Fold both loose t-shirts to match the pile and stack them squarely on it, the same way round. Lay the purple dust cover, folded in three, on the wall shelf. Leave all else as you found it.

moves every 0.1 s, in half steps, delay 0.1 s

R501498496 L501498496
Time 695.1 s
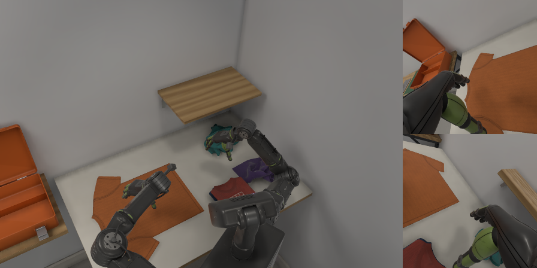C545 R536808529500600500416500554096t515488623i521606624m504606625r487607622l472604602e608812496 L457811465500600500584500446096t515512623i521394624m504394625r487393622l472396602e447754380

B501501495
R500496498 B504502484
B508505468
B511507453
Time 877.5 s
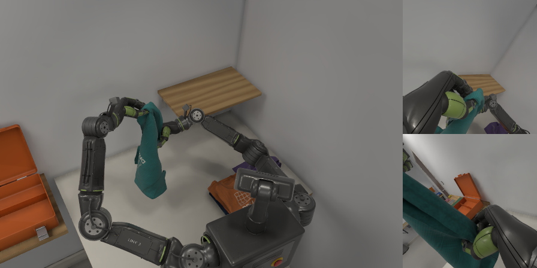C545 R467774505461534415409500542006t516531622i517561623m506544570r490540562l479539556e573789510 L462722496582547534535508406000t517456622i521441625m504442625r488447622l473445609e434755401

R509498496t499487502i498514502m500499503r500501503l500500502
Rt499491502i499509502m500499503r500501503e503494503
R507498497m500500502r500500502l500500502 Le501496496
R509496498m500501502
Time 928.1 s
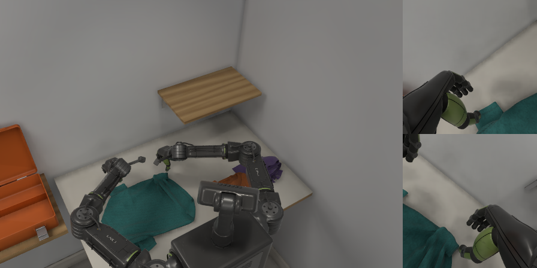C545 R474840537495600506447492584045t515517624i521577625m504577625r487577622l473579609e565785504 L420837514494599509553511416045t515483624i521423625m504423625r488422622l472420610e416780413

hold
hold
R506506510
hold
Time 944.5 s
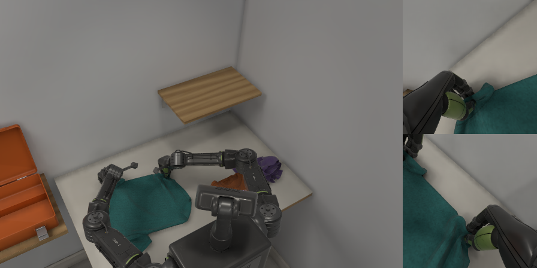C545 R475855537500600500446500584000t513542624i520554626m504553626r487547622l473549609e563793503 L413856518500600500554500416001t516458622i521442624m504442624r487445622l472443609e425793421

R504494519503500503500 L503492497
R505496522 L500492498503500503500
R508498527504500501500 L501492496
R508498528504500501500
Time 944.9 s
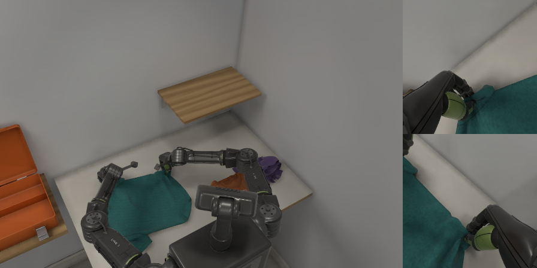C545 R476854541499600502446498584000t513542624i520554626m504553626r487547622l473549609e564793503 L413855518499600501554502416001t516458622i521442624m504442624r487445622l472443609e424793421

R509498531 L501496496504500501500
R509498531501500502500 L503496497
R510496529503500503500 L503496497502500500500
R507496522 L501496496501500502500
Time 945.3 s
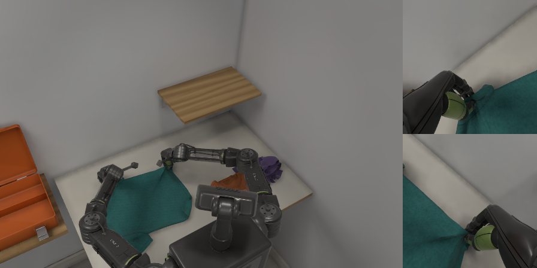C545 R478854548498600503446496584000t513542624i520554626m504553626r487547622l473549609e564793503 L414854518498600503554504416001t516458622i521442624m504442624r487445622l472443609e423793419

hold
hold
R500498498
hold
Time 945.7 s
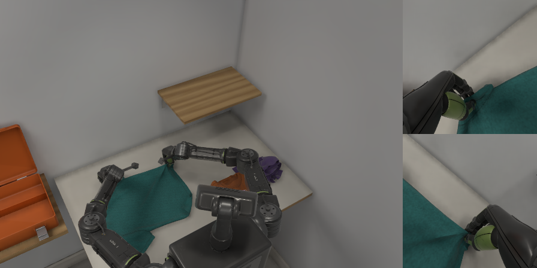C545 R479854551497600504446495584000t513542624i520554626m504553626r487547622l473549609e565794503 L413854518497600504554505416001t516458622i521442624m504442624r487445622l472443609e422793419

L502498499
R501496496 L502496499
R502490492502500500500 L504490493502500500500
R505482489505500503500 L505480487505500503500
R508474483507500506500 L508470481509500506500
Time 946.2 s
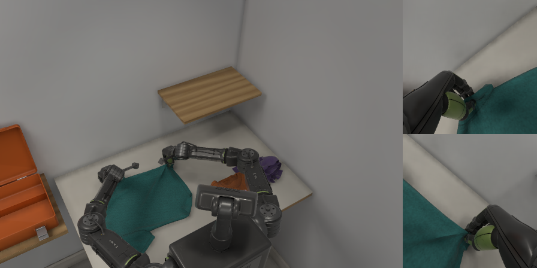C545 R479853550497600505446494584000t513542624i520554626m504553626r487547622l473549609e565793503 L414853517497600505554506416001t516458622i521442624m504442624r487445622l472443609e422792418

R511468478509500506500e526484504 L512464476511502507500
R514470476511500507500 L513468472511502505500
R514478475511500507500 L513474470509500504500e479486475
R515484473509500506500 L515476469509500506500
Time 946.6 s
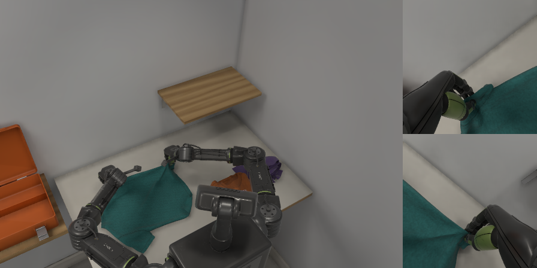C545 R481847546491599514447484583000t513542624i520554626m504553626r487547622l473549609e573791503 L417846512492599514553516417001t516458622i521442624m504442624r487445622l472443609e415789410

R515484473509500506500 L518478465511500507500
R517486469509500506500 L521482462511500507500
R518488467511498507500 L520484459509500506500
R517494469511500507500 L520492459509500506500
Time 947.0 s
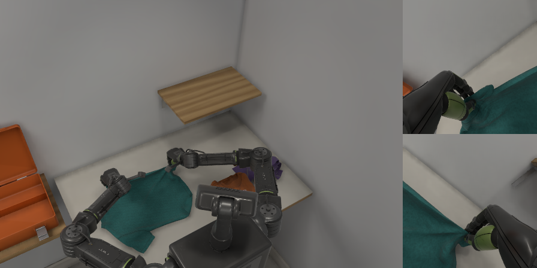C545 R484844541488597520448476582000t513542624i520553626m504553626r487547622l473549609e578791503 L420842506487597521552524418001t516458622i521442624m504442624r487445622l472443609e412788405

R515500469511500507500 L521498462511500507500
R515506469511500507500 L519506463511500507500e489512475
R518510467510500509500 L519512461511500507500e491512477
R517512469510500509500 L521516462511500507500t501489496
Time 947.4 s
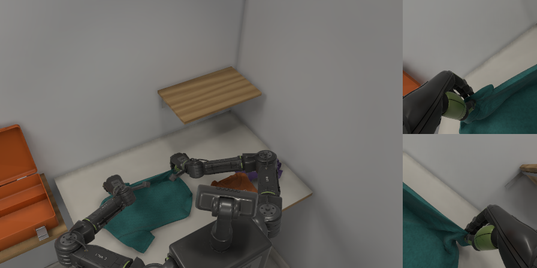C545 R488845534482594529450465579000t513542624i520553626m504553626r487547622l473549609e585796502 L425843497482594529550534421000t516457622i521442624m504442624r487445622l472443609e408791397

R517516469511500507500 L521518464511500507500
R515516471511500507500e512514494 L518518465511500507500
R513518472511498507500e512514494 L516522467511500507500m501504499
R512520474509500506500e512524493 L515526471511500507500
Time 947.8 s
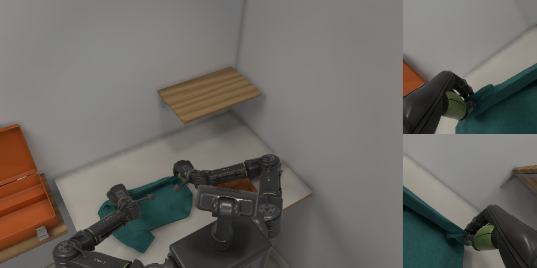C545 R491849528477590537451456576000t513542624i520553626m504553626r487547622l473549609e589800500 L428847490477590537548544424000t516457622i521442625m504442624r487445622l472443609e407797393

R512524476509500506500e511530490 L517528473509500506500
R511520480507500506500e506524491 L513522478507500504500t501488495
R508516485505500503500e503514495 L508518483505500503500i499510497
R504508493
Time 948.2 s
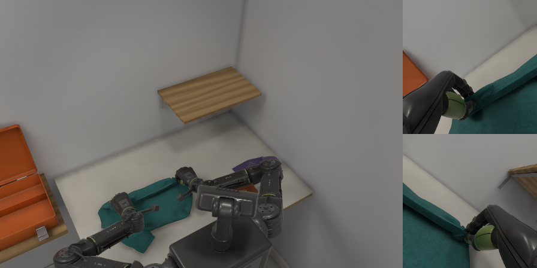C545 R493853524474587542453451573000t513542624i520553626m504553626r487547622l473549609e590804499 L431853485474587542547550427000t516457622i521442625m505442624r487445622l472443609e407802390

Lr500501500l500501500
hold
R500498498 L502498499
hold
R500498498 L500498500
R500500502501500502500 L497500503502500500500
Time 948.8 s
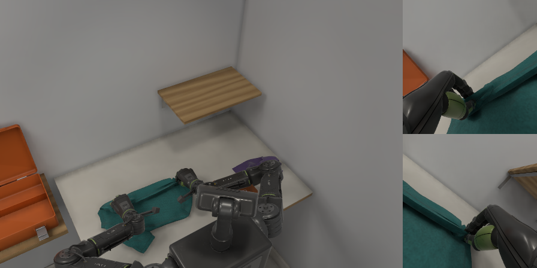C545 R493854524474587542453450573000t513542624i520553626m504553626r487547622l473549609e590805498 L431853485473587542546550427000t516457622i520442625m505442624r487446622l472444609e408802390

R496502507503500503500 L496502509503500503500
R492504515505500503500 L492504517505500503500
R490504516507500504500 L489502522507500504500
R492504515507500504500 L489502520507500504500
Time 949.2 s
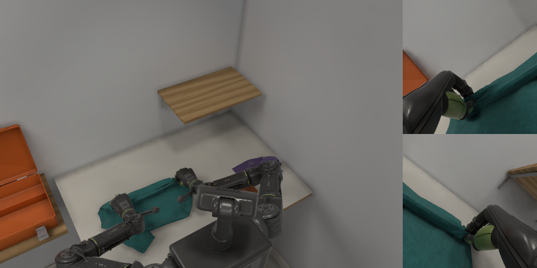C545 R492855527472585545454447572000t513542624i520553626m504553626r487547622l473549609e589806498 L429854488472585545546553428000t516457622i520442625m505442624r487446622l472444609e408804392

R493500511505500505500 L495502513505500503500
R497498505 L497500505
hold
hold
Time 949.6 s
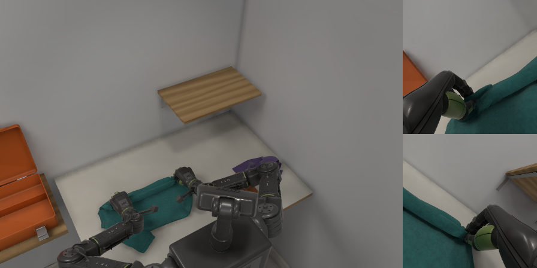C545 R490855529470583547456444570000t513542624i520553626m504553626r487547622l473549609e589807498 L428855491470583547545556430000t516457622i520442625m505442624r487446622l472444609e409805392

L500498498
hold
L500496498
R500492500499500498500 L497488503498500500500
R500484502495500495500 L494478509495500497500
R496476507491500494500 L492468517491500496500e496468516
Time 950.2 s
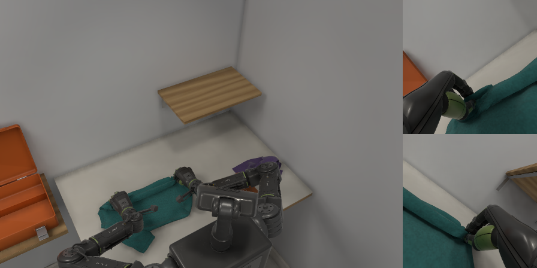C545 R490855529470583547455445570000t513542624i520553626m504553626r487547622l473549609e589807498 L428854491471583547545555430000t516457622i520442625m505442624r487446622l472444609e409804393

R495472511489500493500 L489460522489500493500e496460518
R494472515488500491500 L486460525487500493500
R492474517488500491500 L485466529487500493500
R487476520488500491500 L482470535489500493500
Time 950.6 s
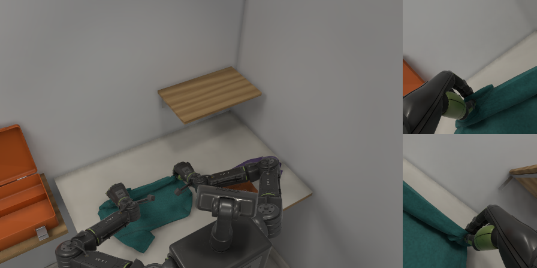C545 R489850531475588540453453574000t513542624i520553626m504553626r487547622l473549609e588802500 L425847496474588540547547426000t516457622i520442625m505442624r487446622l472444609e408797396

R486478525490500491500e481470510 L479474538489500493500
R486482525489500493500e477472509 L477480538489500493500
R489486522491500494500 L483484531491500494500
R497494505499500498500 L496492507499500498500
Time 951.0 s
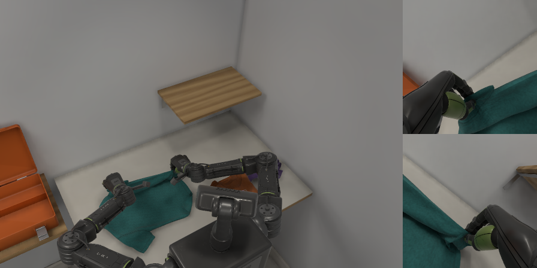C545 R487846536480593532450463578000t513542624i520553626m504553626r487547622l473549609e584796502 L421842504479593532550538422000t516457622i520442625m505442624r487446622l472444609e410791401

R508502485507500504500 L511500480507500504500
R517508471511500507500 L520510459511500507500e489514475
R518510465510500509500 L524516450511500507500e490516473
R518514467509500506500 L523518454511500507500
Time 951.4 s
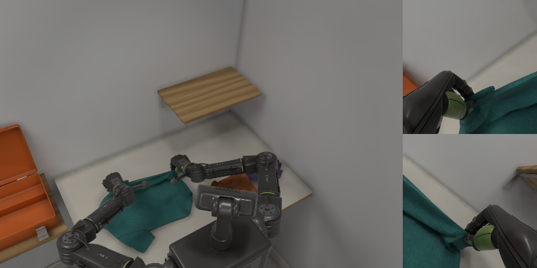C545 R488847534478591535451459577000t513542624i520553626m504553626r487547622l473549609e586798501 L423843501478591535549541423000t516457622i520442625m505442624r487446622l472444609e408793398

R515516471509500506500 L521522462509500506500
R514520475507500506500 L518528467507500504500
R514520476507500506500 L515530471507500504500
R511516480505500503500 L512526476
